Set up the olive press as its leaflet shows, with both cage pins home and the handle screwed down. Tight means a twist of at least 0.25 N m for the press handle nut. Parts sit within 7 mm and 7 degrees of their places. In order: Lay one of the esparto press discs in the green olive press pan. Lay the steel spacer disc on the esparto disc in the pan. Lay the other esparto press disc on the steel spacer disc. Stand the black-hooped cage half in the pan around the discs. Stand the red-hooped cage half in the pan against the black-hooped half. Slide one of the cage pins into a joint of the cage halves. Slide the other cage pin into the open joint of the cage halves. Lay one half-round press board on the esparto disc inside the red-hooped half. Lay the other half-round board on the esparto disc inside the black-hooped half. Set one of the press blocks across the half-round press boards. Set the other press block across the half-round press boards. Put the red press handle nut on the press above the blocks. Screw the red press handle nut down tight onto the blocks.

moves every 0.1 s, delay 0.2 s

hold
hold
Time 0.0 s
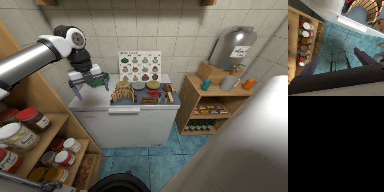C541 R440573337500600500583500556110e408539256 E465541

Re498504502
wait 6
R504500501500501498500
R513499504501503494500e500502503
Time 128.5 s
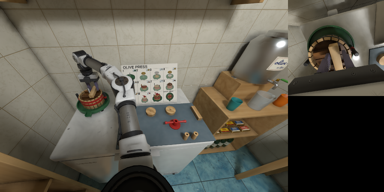C541 R409601388500600499600501508038e476558330 E492541

R525449496e516473495
R540459494e537477500
R553477493e557484502
R560492492e566491501
R562507491e569499499
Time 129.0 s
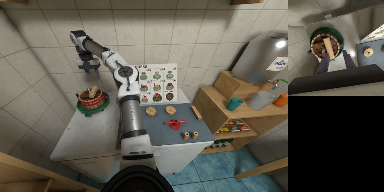C541 R420580386499600500600501509042e483547328 E492541

R562514491e567503495
R562518491e564506491
R562519491e560507487
R561518491e556508484
R561517491e553508481
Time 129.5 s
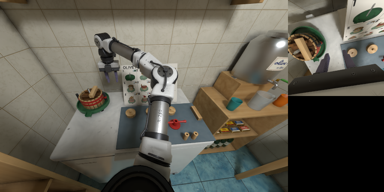C541 R455585381499600500600501509042e523547324 E492541

R561517491e550510479
R561517491e547510476
R561517491e544512475
R561517491500501499500e541511473
R561517492e538511471
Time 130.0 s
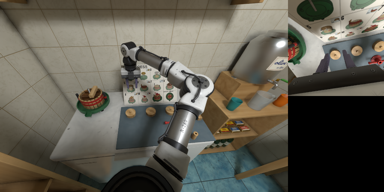C541 R483593377499600500600501509042e544550315 E492541

R561517491e535511470
R561517491499500500500e532512470
R561517491e529512470
R561517492e526512470
R560517492e524512469
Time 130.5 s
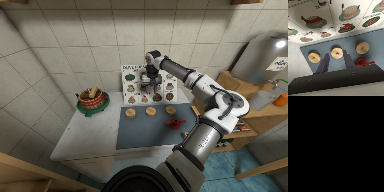C541 R517603372500600500600500508042e566558297 E492541

R560517491e521511470
R561517491e519511470
R561517491e516512474
R561517492e513511477
R561517492e511511479
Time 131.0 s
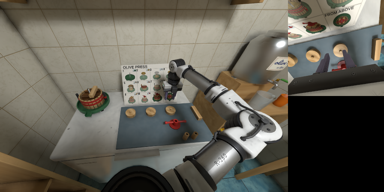C541 R548611367499600500600501508042e576564282 E492541

R561517492e509510481
R560517491e508510482
R558517491e506509487
R551514493e504507490
R541511494
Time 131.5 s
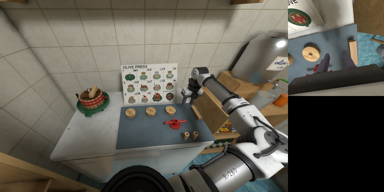C541 R576619363499600500600501508042e580568274 E492541

R524506497
hold
R501500500
hold
hold
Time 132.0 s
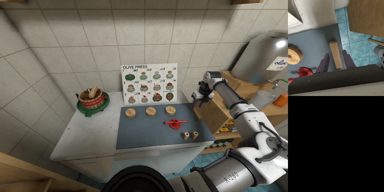C541 R590623361500600500600500508042e582571271 E492541

R499505500501501500500
R499512500
R499519500
R500522500
R500520500
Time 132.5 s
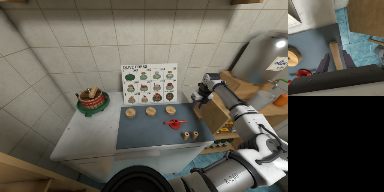C541 R590627361500600501600500507042e582574271 E492541

R500513500
R499506500
R500502500
hold
R500500500500500500460
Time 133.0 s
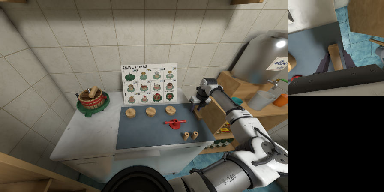C541 R590633361500600501600500507042e582577270 E492541

R500500500500500500460
R500500500500500500460
R500500500500500500466
hold
hold
hold
